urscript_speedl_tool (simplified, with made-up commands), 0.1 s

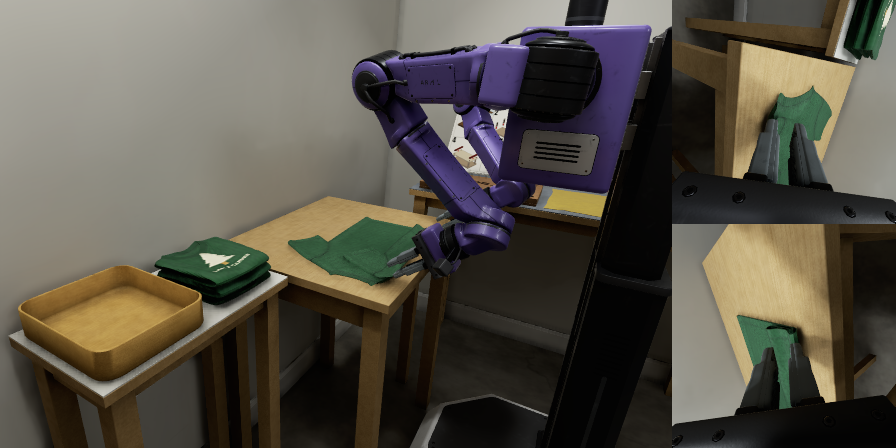R 318 381 1098, -70 59 40, 51 81 -29, 16. L 144 381 793, -70 59 40, -51 -81 30, 16. Base. Camera 1149, 1 34 94, 100 -4 0

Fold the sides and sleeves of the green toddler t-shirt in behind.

right: speedl(in_tool([-0.001, -0.037, 0.018, -0.13, 0.03, -0.02]), a=5)
right: rq_move(158)
left: speedl(in_tool([0.000, 0.027, 0.024, 0.00, 0.00, 0.00]), a=5)
left: rq_move(158)
set_base([0.000, 0.000, 0.00])
